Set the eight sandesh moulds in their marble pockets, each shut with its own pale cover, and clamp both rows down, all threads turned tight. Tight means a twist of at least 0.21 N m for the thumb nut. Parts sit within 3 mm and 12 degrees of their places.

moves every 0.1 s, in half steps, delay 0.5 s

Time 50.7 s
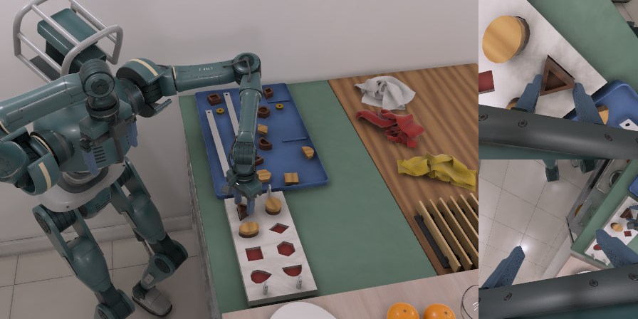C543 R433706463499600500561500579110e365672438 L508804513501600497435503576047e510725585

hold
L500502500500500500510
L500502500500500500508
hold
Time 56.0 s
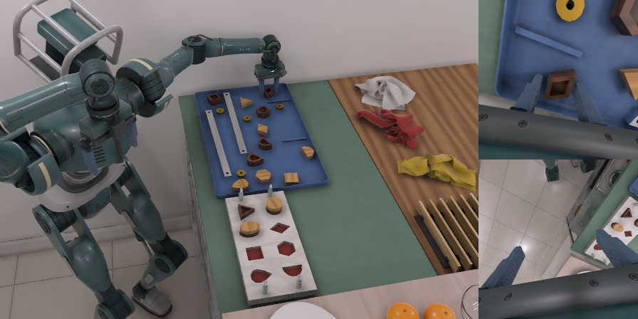C543 R433706463499600500561500579110e365672438 L533810674500600501405500469048e463745647

hold
L500496500
L501474497
L499450491
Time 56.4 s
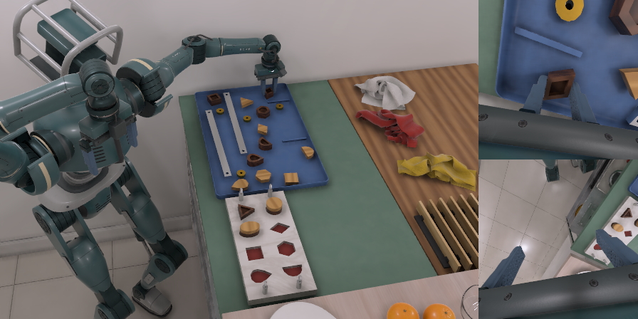C543 R433706463499600500561500579110e365672438 L533810674500600501405500469034e463745647

L499424470500506500500
L499412445500510500500e486496507
L500422418500516500500e489502505
L501444395498520501500e494502502
L501468381499522503500
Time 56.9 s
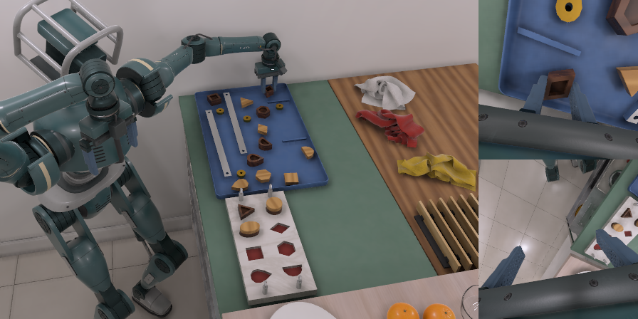C543 R433706463499600500561500579110e365672438 L533804673500600501405500469034e462744648

L501484374498522501500
L500496372498522501500e514498495
L500500372498522501500e523498491
L501502371498522501500e533496487
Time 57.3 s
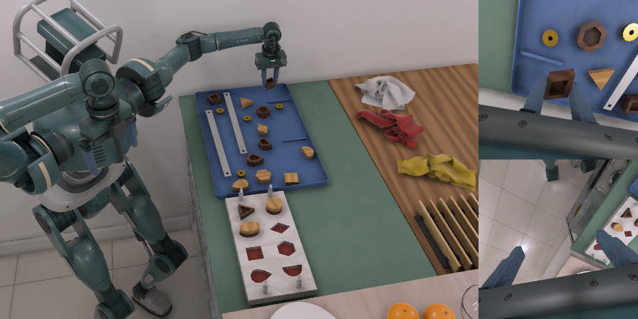C543 R433706463499600500561500579110e365672438 L533788657500600502402501480034e459744649

L501500371498522501500
L501500371498522501500
L501500371498522501500
L501502371497522499500
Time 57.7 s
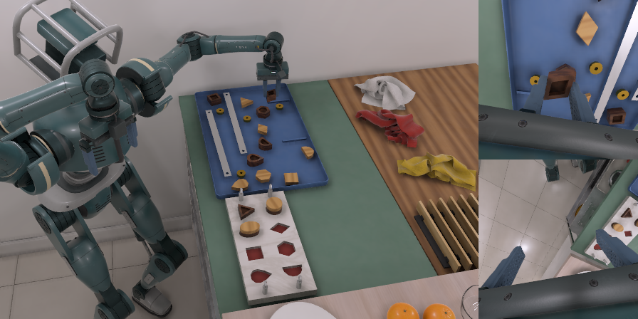C543 R433706463499600500561500579110e365672438 L533786630500600502400500496034e462743648

L501502374499522498500
L501500374500522500500
L500498372498522501500
L501500374498522501500
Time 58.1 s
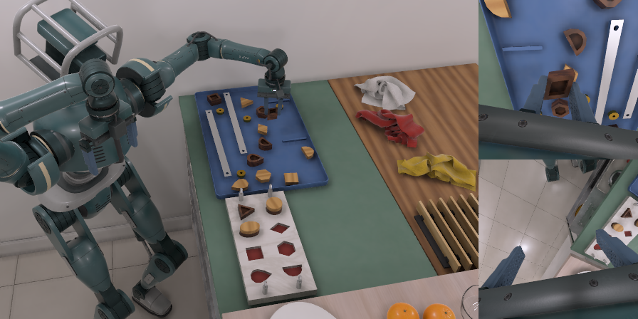C543 R433706463499600500561500579110e365672438 L534786602500600501401500513034e472738644

L502500375499522498500e565468424
L502500372499522498500e564466413
L502498375499520498500e557466406
L500500372498522501500e553478396
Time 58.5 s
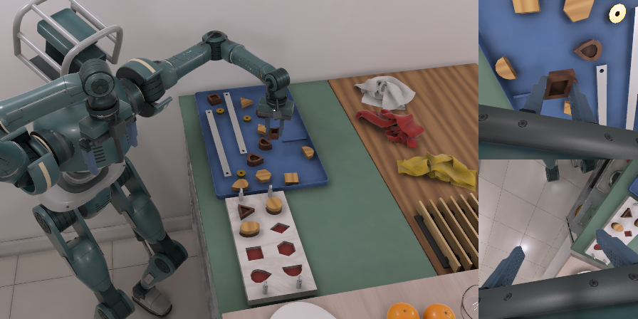C543 R433706463499600500561500579110e365672438 L534786571500600501405500531034e487732633

L502498372498522501500e545484392
L502502375497522499500e535486391
R500500500 L501504374499522498500
L500512376499522498500
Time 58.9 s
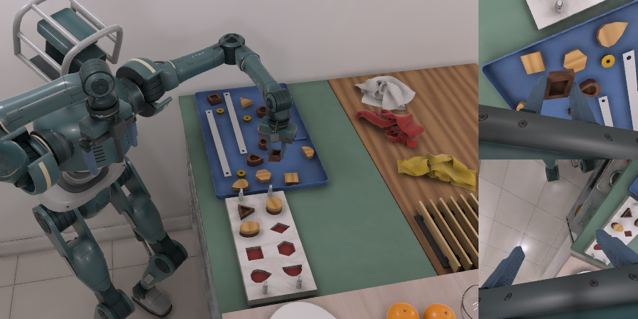C543 R433706463499600500561500579110e365672438 L534786544501600501411500546034e501725614

L501522381499522498500
L500542401499520498500
L501556424497516499500
L502556457497510499500
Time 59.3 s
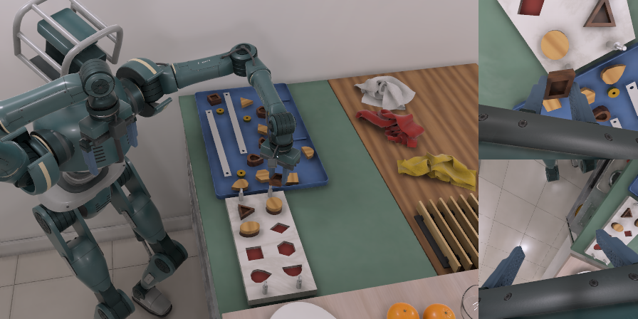C543 R433706463499600500561500579110e365672438 L534787516500600501420500560034e509722589

L502544482
L502526496500502500500
hold
hold
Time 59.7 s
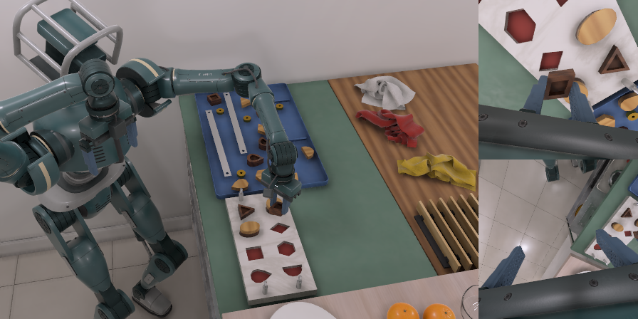C543 R433706463499600500561500579110e365672438 L534797497500600500429500570034e510727568

hold
hold
L501500502
hold
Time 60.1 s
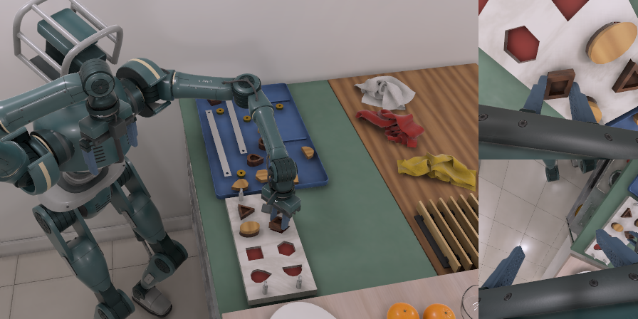C543 R433706463499600500561500579110e365672438 L535801495500600500430500571034e510730564

L499500503
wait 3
L503500501
L507502503
L507506503
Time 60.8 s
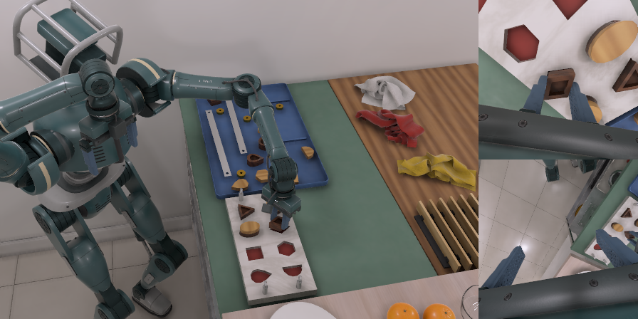C543 R433706463499600500561500579110e365672438 L535801496501600500430501571034e510730565

L504508502
L503510501
L500512500
L500512500
L500510500
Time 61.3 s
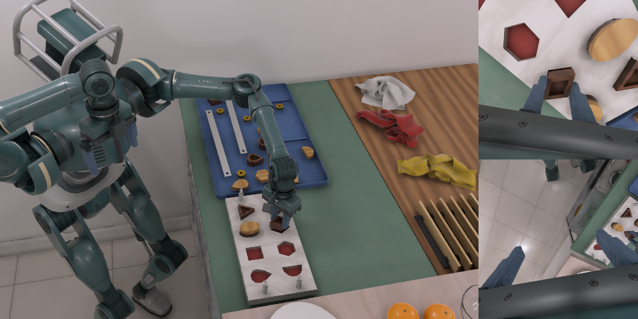C543 R433706463499600500561500579110e365672438 L536802496500600500430500571034e510730565

L500510500
L500510500
L500508500
hold
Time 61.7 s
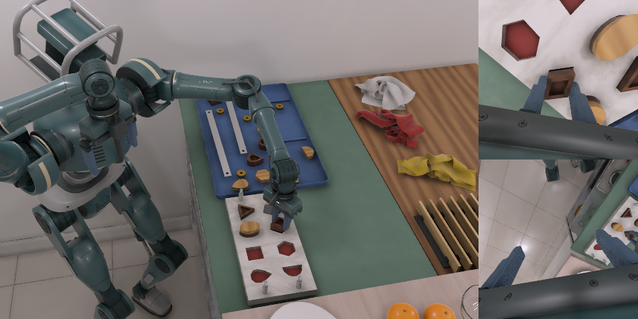C543 R433706463499600500561500579110e365672438 L536804496500600500430500571034e510732565

L500502500
hold
hold
L500500500500500500514
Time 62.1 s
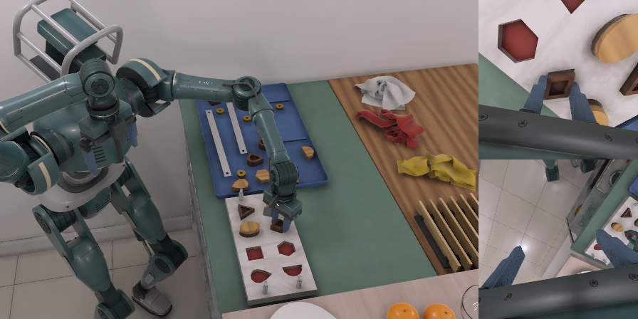C543 R433706463499600500561500579110e365672438 L536806496501600500430500571034e510733564

hold
hold
hold
L498490501
L499468506
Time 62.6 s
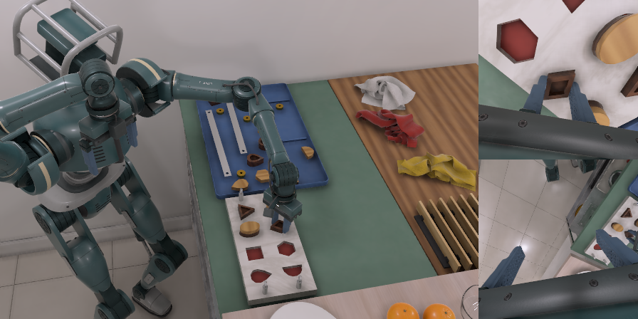C543 R433706463499600500561500579110e365672438 L536806496501600500430500571036e510733564

L499446523500498500500
L496436554500494500500
L493440585500488500500e502462588
L491458603500484500500e495468605
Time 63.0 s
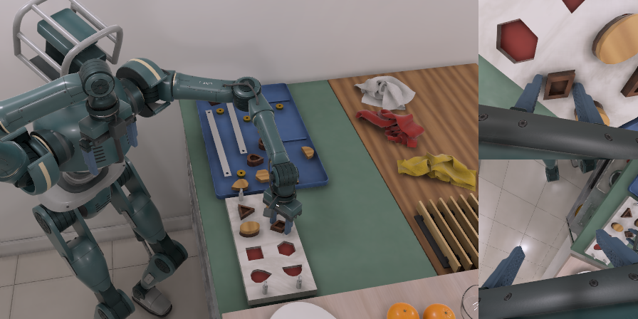C543 R433706463499600500561500579110e365672438 L536806497501600500430500571048e510732565

L490476613501482502500e488486610
L489490619501480502500
L489498619501480502500
L489502622501480502500
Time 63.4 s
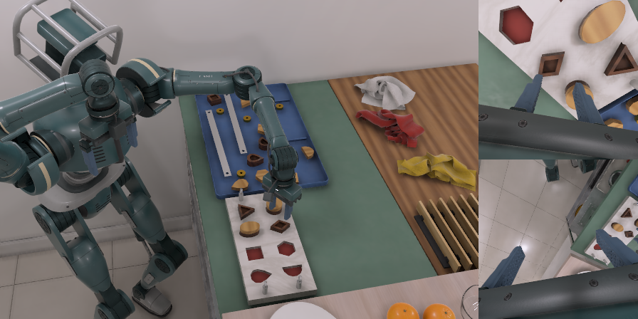C543 R433706463499600500561500579110e365672438 L535792510501600499426501567048e511726577

L490500620502480499500
L489500619502480499500
L489502619501480502500
L489500619501480502500
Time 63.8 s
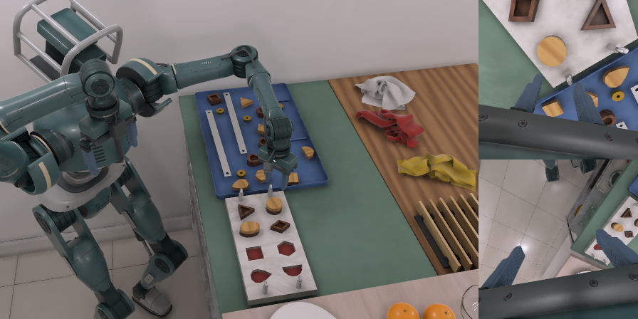C543 R433706463499600500561500579110e365672438 L532790532501600499418501557048e506725602

L489500619501480502500
L489500619501480502500
L488502617501480502500
L490502616500480500500e423536550
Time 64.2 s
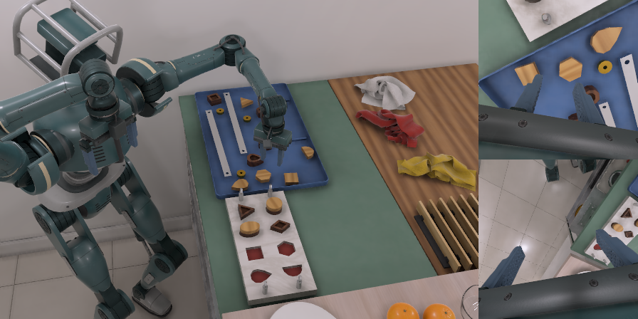C543 R433706463499600501561500579110e365672438 L530790558501600500410501544048e495729624

L490508616500480500500
L490518613500482500500
L490532606503482501500
L492546588503482501500
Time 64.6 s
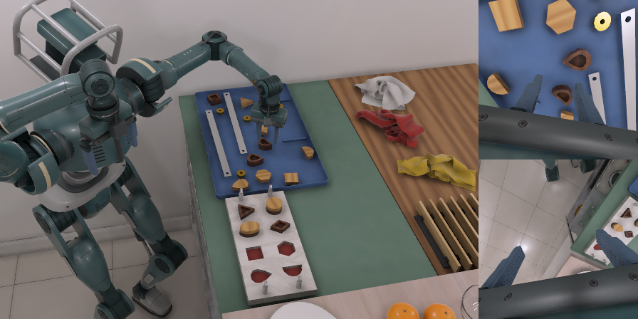C543 R433706463499600500561500579110e365672438 L527790586500600500404500528048e478736640

L496552561501486502500
L497548534e482512505
L499534513500498500500e494508502
L499516503
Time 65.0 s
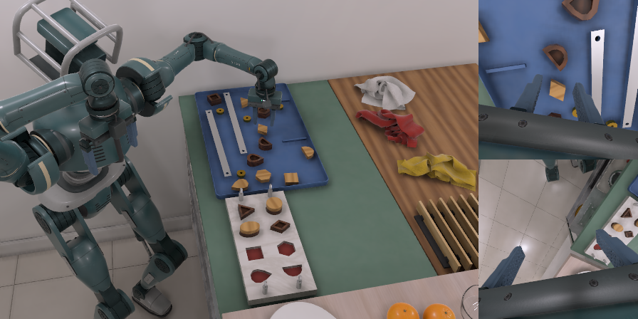C543 R433706463499600500561500579110e365672438 L525794607500600500401501516048e462742648

hold
hold
hold
hold
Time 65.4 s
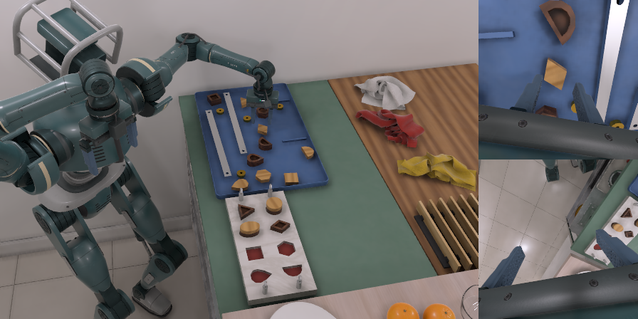C543 R433706463499600500561500579110e365672438 L524803616500600500400500509048e458744650

L502500499
hold
hold
L499500498
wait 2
L505506497
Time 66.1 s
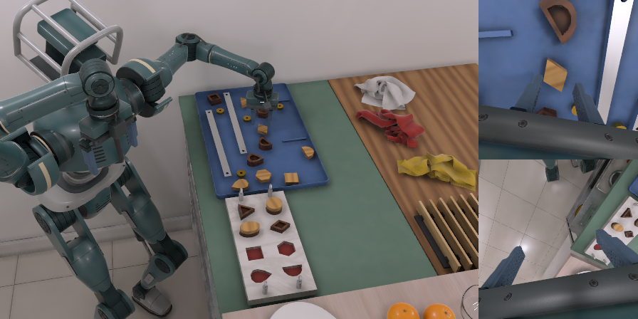C543 R433706463499600500561500579110e365672438 L524804616500600500400500509048e458744650

L508510494
L507514495
L503516498
L500518500
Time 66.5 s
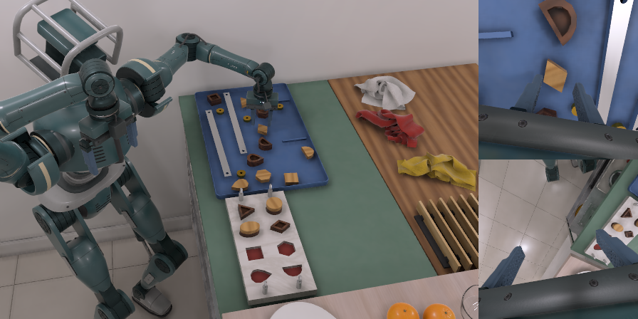C543 R433706463499600500561500579110e365672438 L524804616500600500400500510048e458744650

L500518500
L501516502
L501512502
L500506500
